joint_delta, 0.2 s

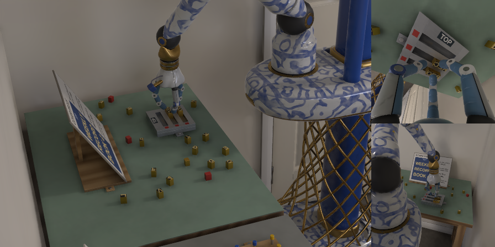R joints -27 46 -45 119 48 34 36, 449 -93 65, 0 -10 -99, 6 -99 10, 31, tips 0 -23 147, 20 12 146, -22 13 147. Torso joints 578. Base. Camera 915 1582 990, -25 -83 -50, -95 32 -5

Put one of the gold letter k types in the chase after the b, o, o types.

R507473527511459488370499t500500500i500500500m502499500 T499 B500500500
